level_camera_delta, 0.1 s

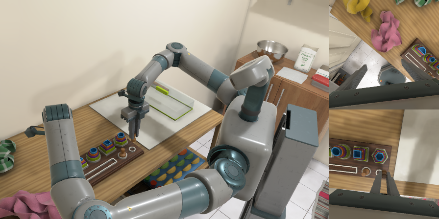R -42 927 1083, 0 100 1, 69 -1 72, 16. L -240 798 679, 1 100 0, -13 0 99, 128. Base. Camera 1023, 6 58 81, 99 -11 0

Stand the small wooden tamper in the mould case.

R498515472499500500484 L500500500 B500500500
